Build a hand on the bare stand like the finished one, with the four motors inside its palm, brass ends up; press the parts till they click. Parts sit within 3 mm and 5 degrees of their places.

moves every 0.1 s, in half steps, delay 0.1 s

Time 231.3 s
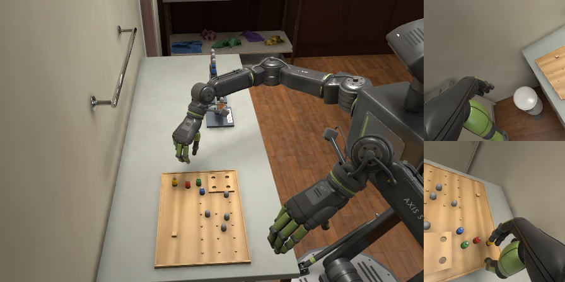C537 R484712496501600501443501418031t515524624i524570625m506570625r490540566l479540560e560661559 L548656371501600500596500527096t515512623i521394624m504394625r487393622l472396602e617644328

R490550451500488500500
R496540476500494500500
R502524493
R502506500
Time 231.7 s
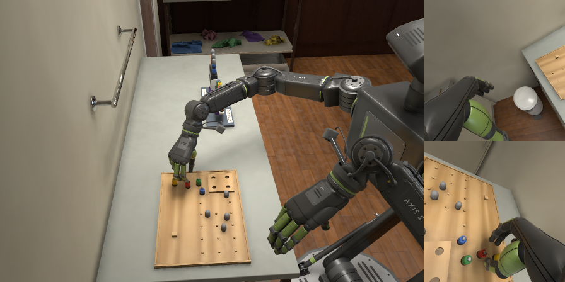C537 R482723486501600502450502413031t515524624i524570625m506570625r490540566l479540560e553666550 L548656371501600500596500527096t515512623i521394624m504394625r487393622l472396602e617644328

hold
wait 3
R502496501
hold
hold
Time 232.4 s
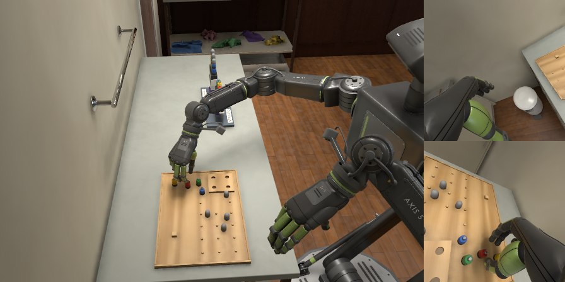C537 R482723487501600501450502413031t515524624i524570625m506570625r490540566l479540560e553666550 L548656371501600500596499527096t515512623i521394624m504394625r487393622l472396602e617644328

hold
R502508500499500502500
R502520500
R502530501498500500500
R502530500
